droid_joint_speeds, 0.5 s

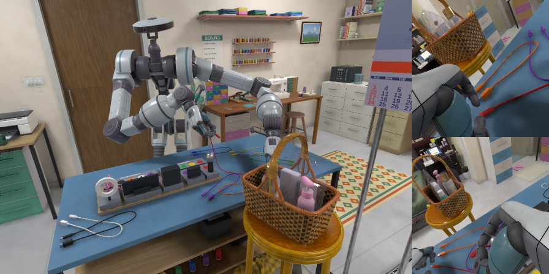R joints 66 -2 -67 107 17 -87 112, 556 378 206, -1 70 -71, 96 -20 -22, 0, tips 24 48 134, 28 69 136, 9 55 84. L joints -8 70 11 98 68 -31 2, 585 636 20, 16 -1 -99, -99 5 -16, 9, tips 24 -37 134, 26 -79 135, 9 -54 92. Torso joints 517. Base. Camera 1573 432 576, -93 -9 -35, -8 100 -4

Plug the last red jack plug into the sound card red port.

[0.00, 0.00, 0.00, 0.00, 0.00, 0.00, 0.00, 1.00, 0.000, 0.000, 0.000, 0.000, 0.000, 0.000, 0.000, 0.000, 0.000, 0.05, 0.00, -0.05, -0.01, 0.00, 0.00, 0.00, 0.92, 0.000, 0.000, 0.000, 0.000, 0.000, 0.000, 0.000, 0.000, 0.000, 0.000, 0.000, 0.000, 0.000]
